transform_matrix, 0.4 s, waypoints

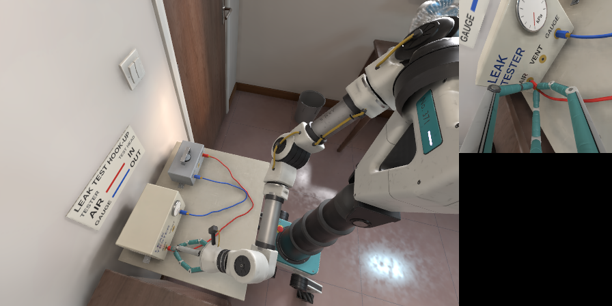R 473 278 48, 82 9 -56, -56 -6 -83, 9, tips 0 -13 199, 8 6 200, -8 6 200. Camera 272 318 828, 19 -51 -84, -93 -36 1
matrix: 0.104 -0.561 0.821 0.473 -0.995 -0.058 0.087 0.278 -0.001 -0.826 -0.564 0.048; gripper: 0.009; thumb: 0.000 -0.013 0.199; index: 0.008 0.006 0.200; middle: -0.008 0.006 0.200

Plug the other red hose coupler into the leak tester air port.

matrix: 0.111 -0.559 0.822 0.499 -0.994 -0.062 0.092 0.278 -0.001 -0.827 -0.562 0.059; gripper: 0.003; index: -0.008 0.003 0.195; middle: 0.008 0.004 0.195
